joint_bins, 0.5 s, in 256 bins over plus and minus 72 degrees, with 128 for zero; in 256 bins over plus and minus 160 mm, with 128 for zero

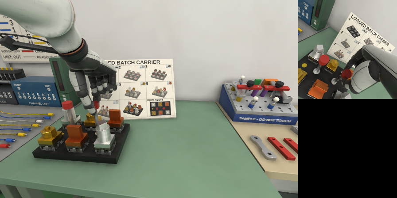R joints 30 -6 111 15 52 -61, 552 -176 975, 2 0 -100, 100 4 2, 12, tips 17 43 176, 26 90 178, 9 63 98, -14 59 88, -31 58 79. Torso joints 361. Base. Camera 160 -420 1180, 91 13 -40, 14 -99 -1

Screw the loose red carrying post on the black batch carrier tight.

128 128 128 128 128 128 35 124 118 129 129 138 129 128 128 128 128 128 128 128 128 128 128 128 128 128
